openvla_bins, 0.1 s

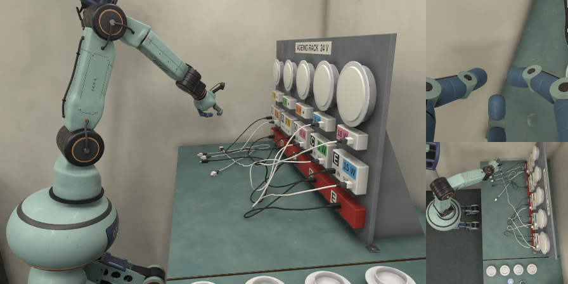R 6 -131 1394, 38 37 85, -6 92 -38, 23, tips 0 -20 146, 17 10 146, -17 10 146. Base. Camera 1252, -4 -96 -29

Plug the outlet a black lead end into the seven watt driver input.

116 136 138 123 111 127 42 128 128 128 128 128 128 128 128 128 128 128 128
